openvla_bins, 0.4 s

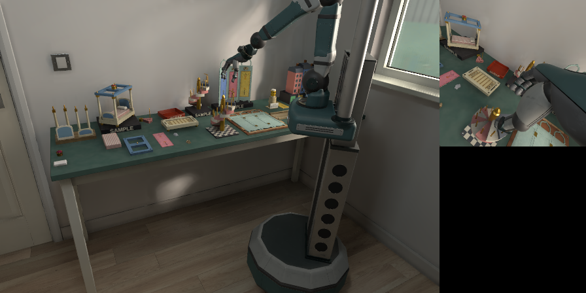R 44 -347 1532, -28 92 26, -58 -38 72, 62, tips 15 8 124, 22 85 125, 4 85 125. Base. Camera 1479, 3 -89 -45

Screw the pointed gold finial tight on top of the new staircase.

150 121 109 128 128 128 164 128 128 128 128 128 128 128 128 128 128 128 128
